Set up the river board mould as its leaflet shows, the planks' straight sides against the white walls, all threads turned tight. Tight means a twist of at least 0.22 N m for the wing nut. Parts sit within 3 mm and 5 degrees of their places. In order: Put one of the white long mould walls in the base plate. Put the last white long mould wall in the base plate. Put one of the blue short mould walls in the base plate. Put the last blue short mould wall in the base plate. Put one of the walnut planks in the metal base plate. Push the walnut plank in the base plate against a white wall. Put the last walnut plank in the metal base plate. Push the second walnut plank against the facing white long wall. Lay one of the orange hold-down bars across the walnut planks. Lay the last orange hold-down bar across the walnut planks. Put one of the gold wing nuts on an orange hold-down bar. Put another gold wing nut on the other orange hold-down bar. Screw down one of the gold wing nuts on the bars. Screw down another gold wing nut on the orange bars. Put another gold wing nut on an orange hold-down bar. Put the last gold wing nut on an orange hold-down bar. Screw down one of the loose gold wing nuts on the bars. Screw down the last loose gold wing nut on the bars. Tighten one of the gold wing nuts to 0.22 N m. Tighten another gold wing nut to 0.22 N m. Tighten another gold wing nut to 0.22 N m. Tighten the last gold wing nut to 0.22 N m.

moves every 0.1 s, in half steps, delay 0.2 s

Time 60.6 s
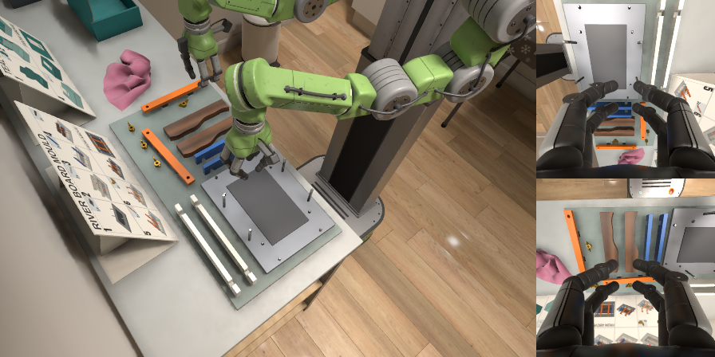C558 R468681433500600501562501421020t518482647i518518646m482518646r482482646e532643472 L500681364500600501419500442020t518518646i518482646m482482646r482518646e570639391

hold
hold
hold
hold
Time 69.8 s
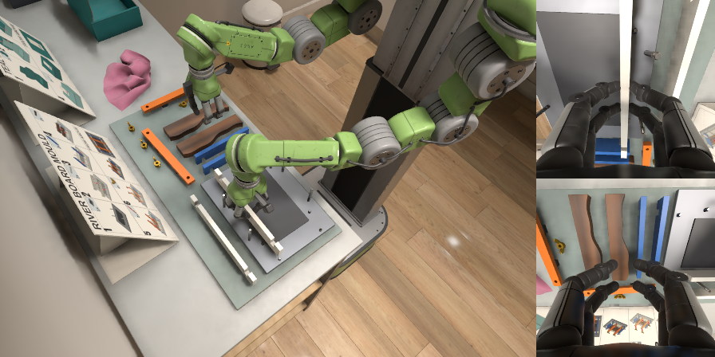C558 R470704425500600500562500421020t518482647i518518646m482518646r482482646e533666461 L500723363502600501421502439005t518509646i518488646m482488645r482510645e573673382

L501500498500502500500
L500502497
L500506500500502500500
L502508501
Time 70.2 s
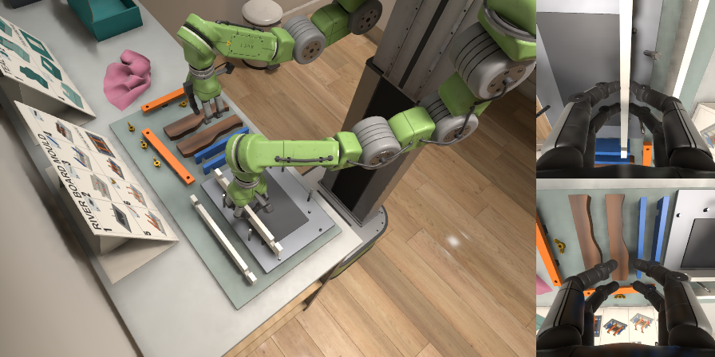C558 R470703425500600500562500421020t518482647i518518646m482518646r482482646e533666461 L500723363502600501420502440005t518509646i518488646m482488645r482510645e573673382

L503510500
L503510500
L503510500
L502510501
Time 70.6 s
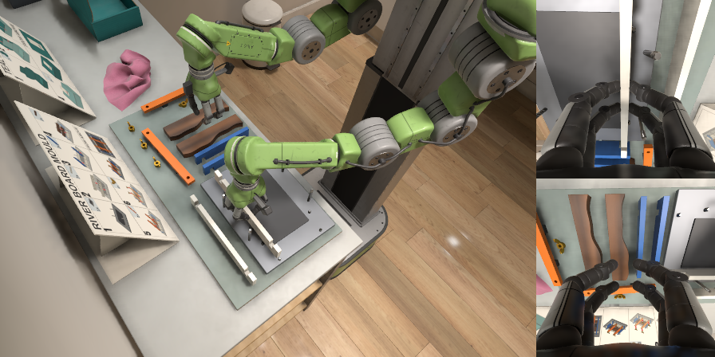C558 R470703425500600500562500421020t518482647i518518646m482518646r482482646e533666461 L500725363502600501420502440005t518509646i518488646m482488645r482510645e572674382

L503508500
hold
hold
Lt500486493i500520491m500519491r500482491
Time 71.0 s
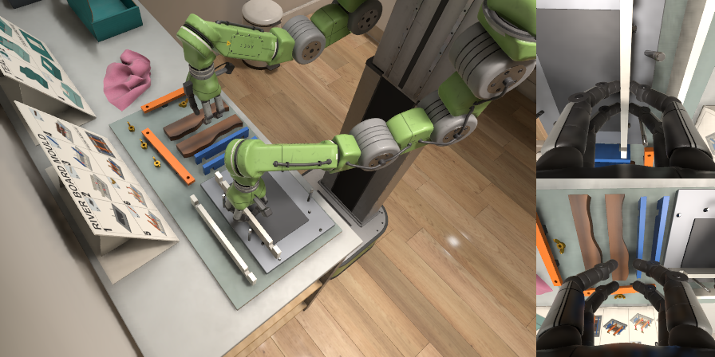C558 R470703425500600500562500421020t518482647i518518646m482518646r482482646e533666461 L500727363502600501420502440005t518509646i518488646m482488645r482510645e573675382

Lt500499500i500502500m500502500r500498500
Lt500501500i500499500m500499500r500501500
Lt500501500i500499500m500499500r500501500
Lt500501499i500499499m500499499r500501499
Lt500502500i500498500m500498500r500502500
Lt500506500i500495500m500495500r500505500
Lt500506500m500495500r500505500
